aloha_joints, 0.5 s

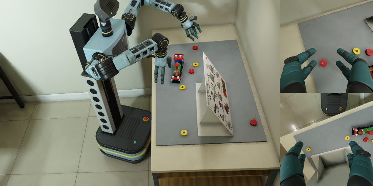R joints 136 35 -114 100 -53 89 147, 433 -130 1075, 0 0 -100, 0 100 0, 112, tips 19 -66 131, 19 66 131, -19 66 131, -19 -66 131. L joints 72 102 -78 117 -99 46 -74, 477 449 924, 61 -4 -79, -7 -100 0, 53, tips 19 34 131, 19 -35 131, -19 -34 131, -19 35 131. Torso joints 632. Base. Camera 890 -1253 2213, -34 60 -72, 92 36 -13
[1.249, 1.788, -1.359, 2.049, -1.726, 0.805, -1.292, 0.47, 0.019, 0.034, 0.131, 0.019, -0.035, 0.131, -0.019, -0.034, 0.131, -0.019, 0.035, 0.131, 2.373, 0.612, -1.996, 1.746, -0.933, 1.556, 2.558, 1.00, 0.019, -0.066, 0.131, 0.019, 0.066, 0.131, -0.019, 0.066, 0.131, -0.019, -0.066, 0.131, 0.632, 0.000, 0.000, 0.000]

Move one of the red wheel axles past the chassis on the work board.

[1.126, 1.738, -1.504, 1.983, -1.990, 0.543, -1.074, 0.47, 0.019, 0.034, 0.131, 0.019, -0.035, 0.131, -0.019, -0.035, 0.131, -0.019, 0.035, 0.131, 2.373, 0.612, -1.996, 1.747, -0.934, 1.556, 2.559, 1.00, 0.019, -0.066, 0.131, 0.019, 0.066, 0.131, -0.019, 0.066, 0.131, -0.019, -0.066, 0.131, 0.632, 0.000, 0.000, 0.000]
